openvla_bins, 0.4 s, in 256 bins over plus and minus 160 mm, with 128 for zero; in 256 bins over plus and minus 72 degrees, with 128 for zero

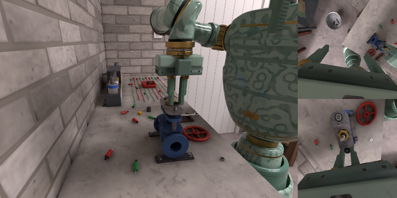R 74 3 426, 0 94 35, 99 -5 13, 18. L 198 -81 155, 0 94 35, -48 -31 82, 110. Base. Camera 334, 0 -94 -35

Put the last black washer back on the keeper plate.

128 135 131 128 128 128 21 128 128 128 128 128 128 255 128 128 128
